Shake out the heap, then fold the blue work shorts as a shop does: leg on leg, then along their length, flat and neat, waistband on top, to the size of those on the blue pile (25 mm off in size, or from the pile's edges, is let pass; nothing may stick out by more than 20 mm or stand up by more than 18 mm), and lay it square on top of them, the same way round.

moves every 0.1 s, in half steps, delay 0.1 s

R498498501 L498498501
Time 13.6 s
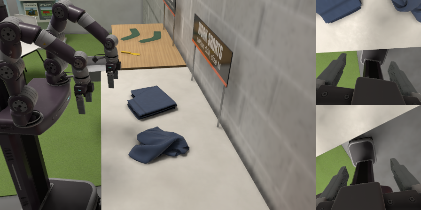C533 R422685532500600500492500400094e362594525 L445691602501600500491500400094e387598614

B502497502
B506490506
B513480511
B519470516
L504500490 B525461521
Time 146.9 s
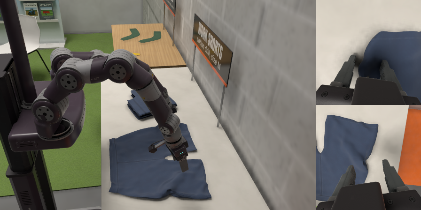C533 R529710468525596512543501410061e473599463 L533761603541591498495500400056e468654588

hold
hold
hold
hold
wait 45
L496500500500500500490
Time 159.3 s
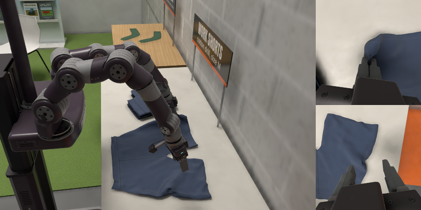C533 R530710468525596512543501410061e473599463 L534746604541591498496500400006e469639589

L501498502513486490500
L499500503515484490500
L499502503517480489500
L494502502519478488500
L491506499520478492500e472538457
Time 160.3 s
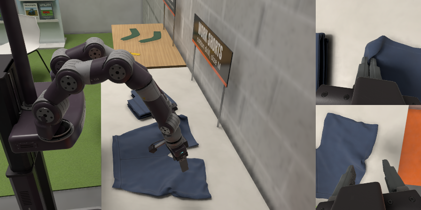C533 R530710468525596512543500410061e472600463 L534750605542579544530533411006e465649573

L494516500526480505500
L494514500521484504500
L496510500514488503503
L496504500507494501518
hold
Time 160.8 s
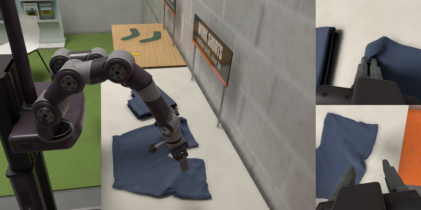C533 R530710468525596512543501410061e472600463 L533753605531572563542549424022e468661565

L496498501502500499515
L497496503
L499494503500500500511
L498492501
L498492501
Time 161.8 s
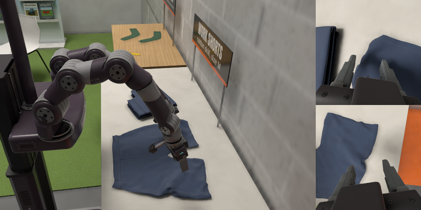C533 R530710468525596512543501410061e472600463 L532748603530578555539543418054e469653566

L479448470469506508504
L479450470470506510500
L482454471470508510500
L483458474473506509500
L485466480481504506500
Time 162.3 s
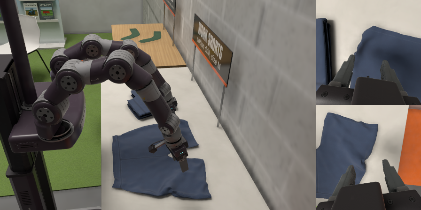C533 R530710468525596513543501410061e472600463 L528736595527591531530523408058e469631570

L488480487488502503500
hold
hold
hold
L498498501
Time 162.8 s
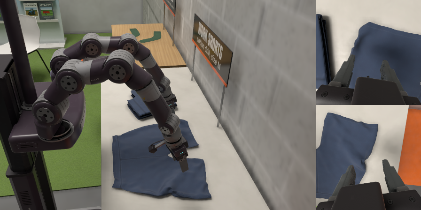C533 R530710468525596512543501410061e472600463 L526732592526594524529517406058e468624571

B500500499
B501500492
B501501479
B502502464
B503503451
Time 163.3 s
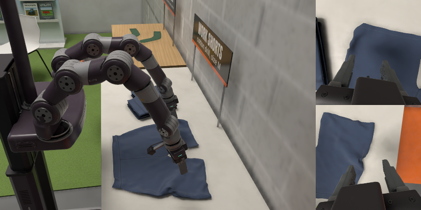C533 R528710463525596511540500408061e471600461 L530732587526594523525517405058e470624569

B504503441
B505503432
B505503426
B505503424
B505503425
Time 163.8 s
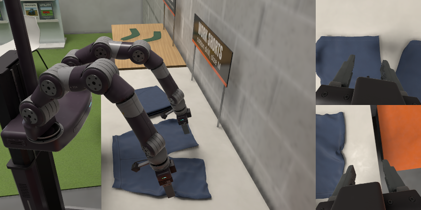C533 R515710433527596505517501401061e460600445 L546733553531594517502517401058e483624551

B505504428
B504503434
B503503444
B503502456
B502502469
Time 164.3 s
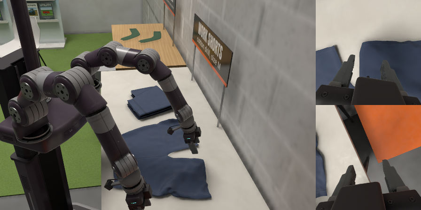C533 R495710407528596499494501400061e444600431 L554732517534594509479517404058e492624528

B501501483
hold
hold
hold
hold
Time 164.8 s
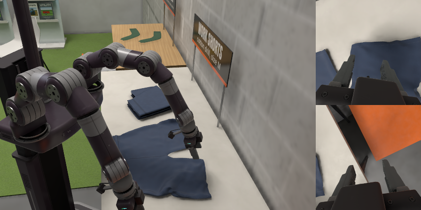C533 R491710403528596497489501401061e439600428 L554732510535594507475517405058e494624522

hold
R498500501 L498500501
R498510501e502514499 L498510501e502514499
R498526501e502530499 L498526501e500530500
R499542503e502544499 L496542501e500546500
R499548503e504550499 L498548501e502552499
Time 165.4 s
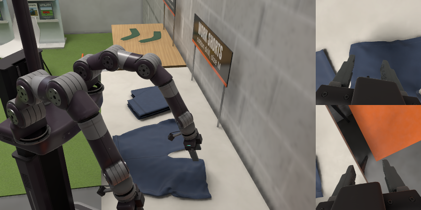C533 R491714403528596497489501401061e440603428 L554737510534594507475517405058e494627522

R498550501e504550499 L498548501e502552499
R496542501e502546499 L499542503e502546499
R496528501e496536501 L497530503e500534500
Le500518500
R498500501 L498500501
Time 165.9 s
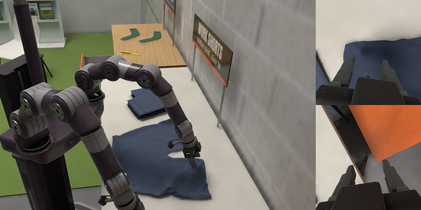C533 R491725403528596498489501401061e440614428 L554748510535594507475517405058e494638523

hold
hold
hold
R490502519501498502497 L501498491497498499500
R481504540500496504500 L503496480497496497500
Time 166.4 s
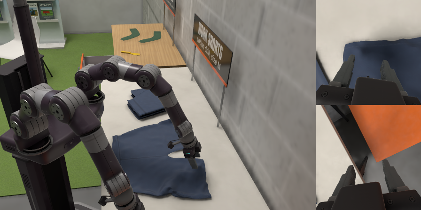C533 R491725403528596498489501401061e439615428 L554747510535594507475517405058e494639523

R474508558499494507500 L503496469494492496500
R469510568499492509500 L504496462494490496500
R463512580500492511500 L508498456491490495500
R461514585501492513500 L510498451491490495500
R460516589501492513497 L511496448491490495500
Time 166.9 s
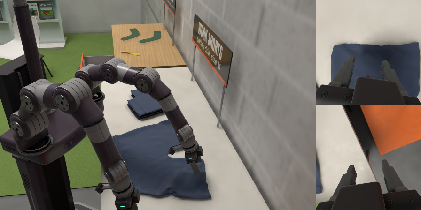C533 R483728420520598498495499400058e440611436 L556747500537593505483512402058e493641518

R461516591503490512500 L511494446491488493497
R463518590502492510500 L509494447489488494500
R466520587502492510500 L510496449489488494500
R469522588502494510500 L508496451491490495500
R469526590501494508500 L509496458493492494500
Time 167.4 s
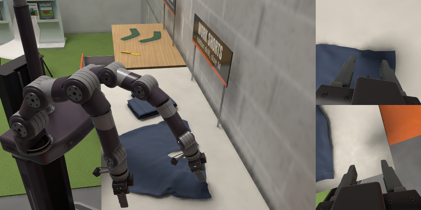C533 R474733443511599500503499400055e444610448 L559746486541591501494504400055e491646512

R469530594501496508500 L507496463494492496500
R469534599501496508497 L506496472494494496500
R472536597501496508497 L504502479496496495500
R474538592499496509500 L502508484499496496497
R478538580 L503514486499496498497
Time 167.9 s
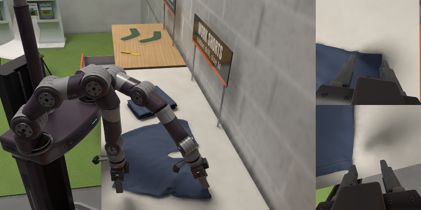C533 R466743468503600500507500400052e452615465 L561747478544590500500500400054e489651508

R486536568500498504500 L504520488499496498500
R492534551 L502524488500498496500
R498532533 L502526488500498496500
R501532519 L503526490
R502532514 L501524493499498498500
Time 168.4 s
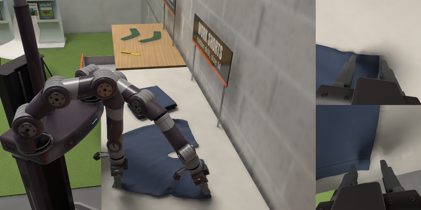C533 R462753481500600499508499400052e455625479 L562753474546589502503500400052e489661506

R502528510 L500518494499498498500
R501520508 L500512496499498498500
R500510504 L499506498
hold
hold
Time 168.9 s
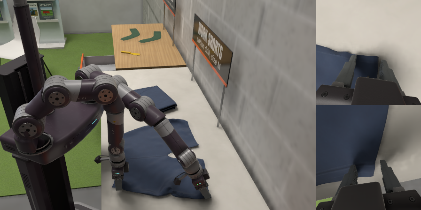C533 R463759483500600500508500400052e455632481 L563757473547588502505500400052e488668506

hold
hold
hold
R499498498
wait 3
R498502501 L497502499
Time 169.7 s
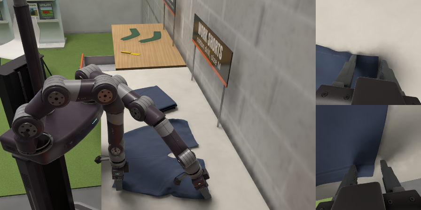C533 R463758483500600500508500400052e455632481 L563757473547588502505500400052e488668506

R498506501 L499504496
R497510499 L499508496
R497512499501500502500 L499508496
R498510501 L499508496
R498506501 L497506497501500497500
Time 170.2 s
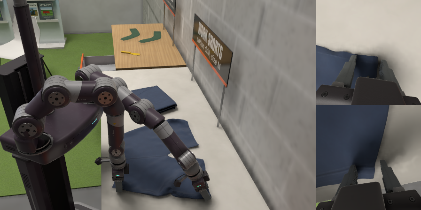C533 R463761483499600500508500400052e455634481 L563759472547588502505500400052e487672506

R498502501
R498500501
hold
hold
L498498501
hold
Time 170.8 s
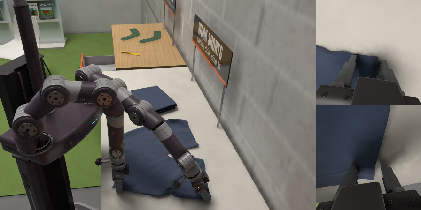C533 R463762483499600500508500400052e454635480 L563760472547588503505500400052e487674505

R497500499
hold
hold
R496500501
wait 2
R497502499
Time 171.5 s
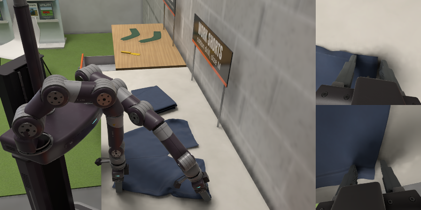C533 R463762483499600500508500400052e454635480 L563760472547588503505500400052e487674506

hold
R498502501
hold
hold
R497502503500500500492 L497498503500500500491
R496502506499500498483 L497498508500500500482
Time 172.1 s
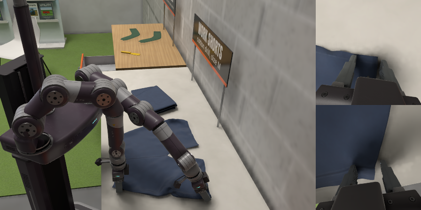C533 R463762483499600500508500400052e453636480 L563760472547588503505500400052e487674505

R497502508 L497496510
R497502508500500500490 L497498510500500500490
R495502509 L497498510500500500490
R495502509500500500490 L497498510500500500492
R497502508500500500490 L497496510
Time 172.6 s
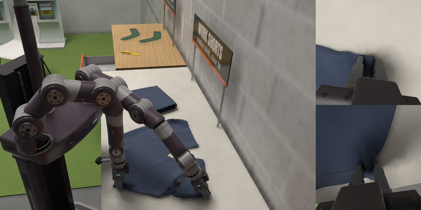C533 R463762485500600501508501400015e453636482 L563760474547588503505500400016e488672506

R497502508500500500494 L497498510500500500492
R497502508 L497498510
R497504508500500500495 L497498510500500500495
R497504510 L497498508
R499504507 L497498508
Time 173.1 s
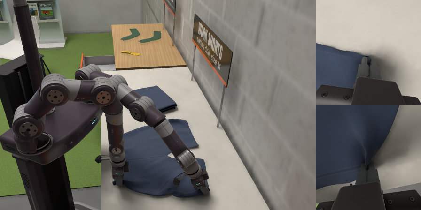C533 R462762487499600501508501400005e452635483 L563760476548588503504500400006e488669507

R498506505 L498498505
hold
hold
hold
hold
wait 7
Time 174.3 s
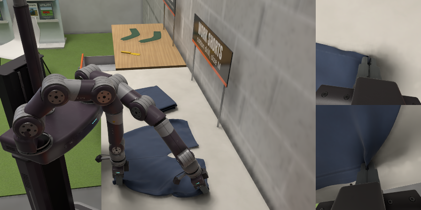C533 R462762488499600501508501400005e453635484 L563760477547588502505500400006e489668507

hold
hold
hold
hold
hold
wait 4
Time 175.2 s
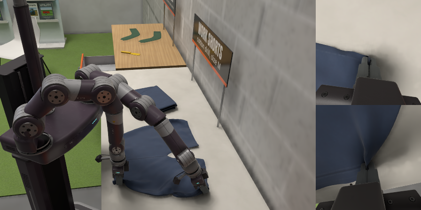C533 R462762488499600501508501400005e452635484 L563760477547588502505500400006e489668507

hold
hold
hold
hold
hold
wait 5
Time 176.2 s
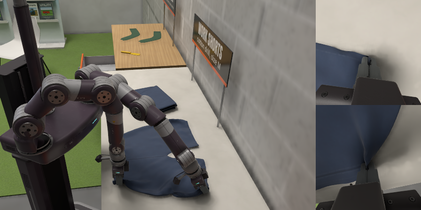C533 R462762488499600501508501400005e452635484 L563760477547588502505500400006e489668507

hold
hold
hold
hold
hold
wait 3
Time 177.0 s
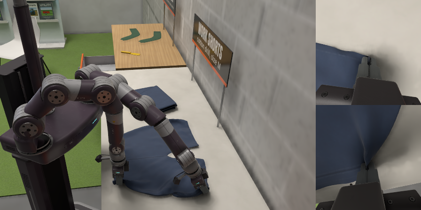C533 R462762488499600501508501400005e452635484 L563760477547588502505500400006e489668507

hold
hold
hold
hold
hold
hold
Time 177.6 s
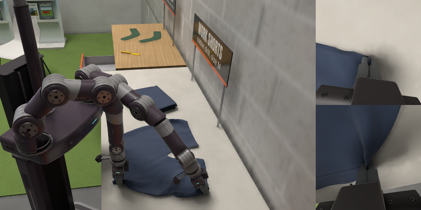C533 R462762488499600501508501400005e452635484 L563760477547588503505500400006e489668507

hold
hold
hold
hold
hold
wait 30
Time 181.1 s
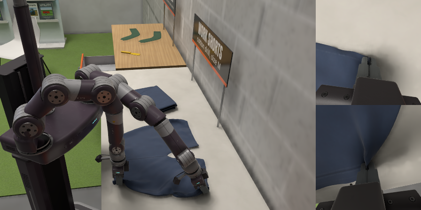C533 R462762488499600501508501400005e452635484 L563760477547588502505500400006e489668507

hold
hold
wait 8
R500498504502500499500 L499488507
R499492507506500500500 L498476512
R496484510509498501500e442500474 L497466519e501478504
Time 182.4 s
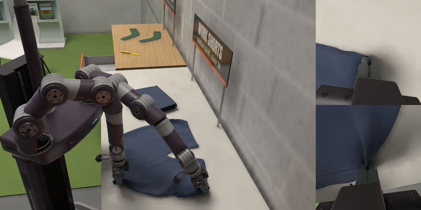C533 R462761489499600501508501400005e452635484 L563759478548588503504501400006e489667507

R494476513513498501500e448494473 L496458521499498498500e506450509
R494472513515498500500 L495452526499498498500
R496470517518500501500 L499448529499496498500
R497468519516500502500 L497450531
R497466519516498502500 L497446531502498499500
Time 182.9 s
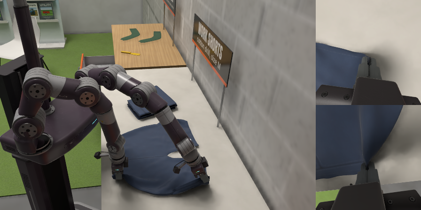C533 R462755492499599514509514401005e439633478 L563748484549587502506499400006e490653510

R495468519516498502500 L496446534502498499500
R495470519516500502500 L496448534501496497500
R495470519516498502500 L497448536
R494470522515498500500 L496448538501498497500
R493472525513498501500 L496446543501496497500
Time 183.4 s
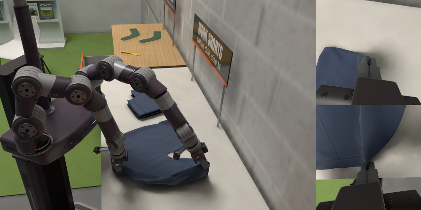C533 R461747497497596528510528404005e433629475 L563734493551586503508499400006e488639515

R491470527514498503500 L494444545
R493470531514498503500 L494442550501496497500
R493470531514498503500e494488502 L495442552501496497500
R493472531513498501500e501484502 L493446552501496497500e496472517
R493472531513498501500 L493448552501496497500
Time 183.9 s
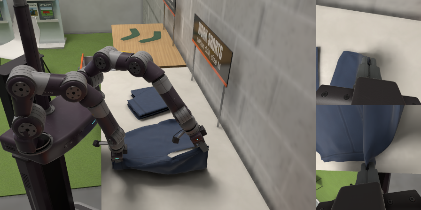C533 R460739505495592539511539409005e430626474 L562720505553585505511500401006e485625522

R491476532512498502500 L491454553
R493474531512498502500 L492454551501498497500
R492478529511498500500 L491460553501496497500
R492480529511498500500 L492462555
R493480531510498503500 L492464559500496500500
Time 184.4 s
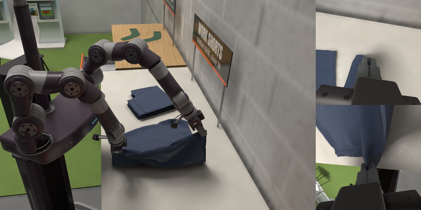C533 R458733513494588547512548413005e428623475 L560709519554584507513500401006e480614531

R493480531510496503500 L490464562
R491482532509496501500 L490468560
R490484530509498501500 L489468558501498497500
R491484527507498501500 L489472554501496497500
R494486522507498501500 L491474547
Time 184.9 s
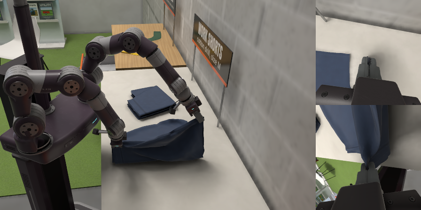C533 R457729521491584553513554417005e426622477 L558700535555583508515499401006e476606540

R494488517 L493480537
R496492512504500500500 L495486526
R496494506 L496492512
L495496504
hold
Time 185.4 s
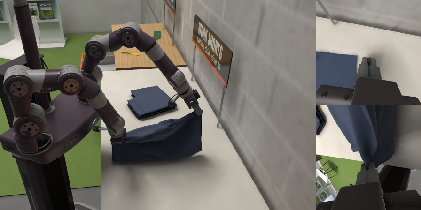C533 R456727525490582556514557419005e426622479 L557697543555583508516500401006e474602545

hold
hold
hold
L499498498
L499498496
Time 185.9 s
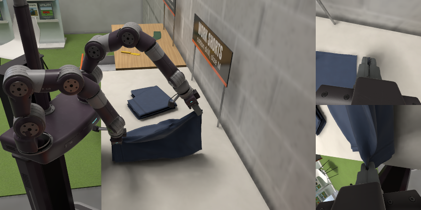C533 R456727525490582556514557419005e426622479 L557697542555583509516500401006e474602544

hold
hold
hold
hold
L497496499
hold
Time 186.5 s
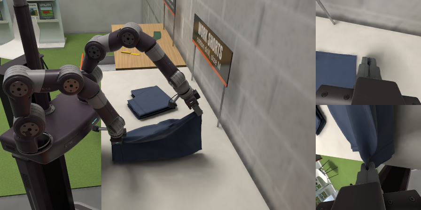C533 R456727525491582556514557419005e426622479 L557697542555583509516500401006e474603544

hold
hold
hold
hold
hold
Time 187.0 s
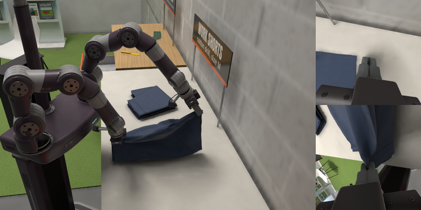C533 R456727525491582556514557419005e426622479 L557697542555583509516500401006e474602544

hold
hold
hold
hold
hold
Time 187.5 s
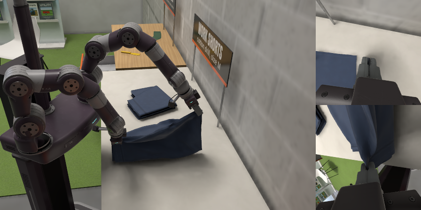C533 R456727525490582556514557419005e426622479 L557697542555583509516500401006e474603544

hold
hold
hold
hold
hold
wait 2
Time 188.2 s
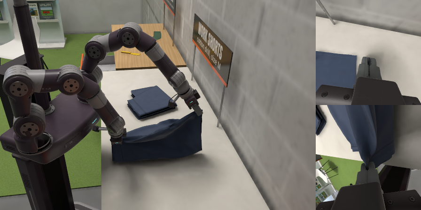C533 R456727525491582556514557419005e426622479 L557697542555583509516500401006e474602544

hold
hold
hold
hold
hold
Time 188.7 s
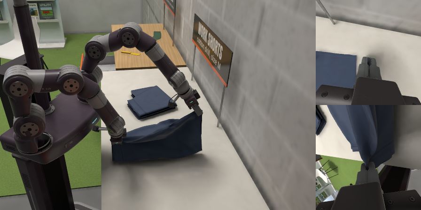C533 R456727525490582556514557419005e426622479 L557697542555583509516500401006e474602544

hold
hold
hold
hold
hold
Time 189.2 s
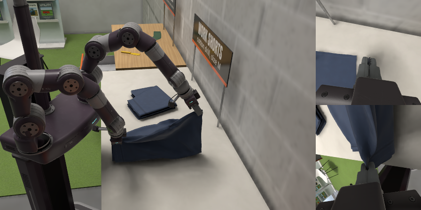C533 R456727525491582556514557419005e426622479 L557697542555583509516500401006e474602544

hold
hold
hold
hold
hold
hold
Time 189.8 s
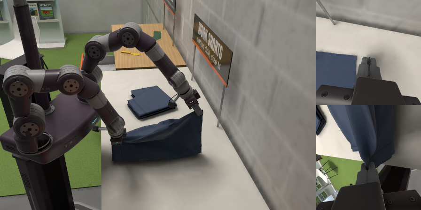C533 R456727525491582556514557419005e426622479 L557697542555583509516500401006e474602544

hold
hold
hold
hold
hold
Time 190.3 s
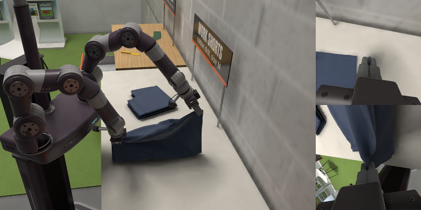C533 R456727525491582556514557419005e426622479 L557697542555583509516500401006e474603544

hold
hold
hold
hold
hold
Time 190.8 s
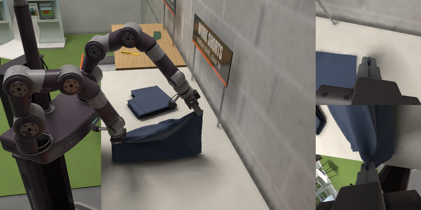C533 R456727525490582556514557419005e426622479 L557697542555583510516501401006e474603544

hold
R499498496
R498498494 L497498493 B499501500
R499498492 L498498490 B499503501
R498498490 L499496487 B498504501
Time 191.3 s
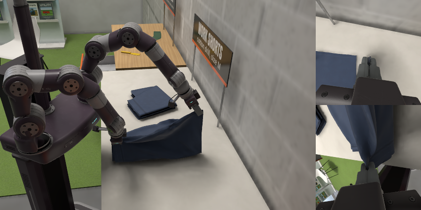C533 R456727525490582556514557419005e426622479 L557697542555583509516500401006e474602544

R500498489 L498496486 B497504502
R499500487 L499498481 B497505502
R497498482 L500496478499502498500 B497506503
R500498478500502500500 L501498476 B496507503
R502498478 L501498471 B495508504
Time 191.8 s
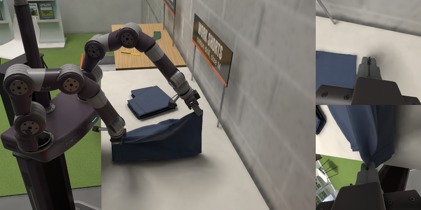C533 R456727525490582556514557419005e426621480 L557697542555583510517500401006e474603545

R499500477500502500500 L501498470500502500500 B495509504
R500498474 L503496469500502500500 B494510504
R501498471500502500500 L503496464 B494511505
R501498470 L502496462500504500500 B494511505
R500500468500502500500 L503498460 B493512505
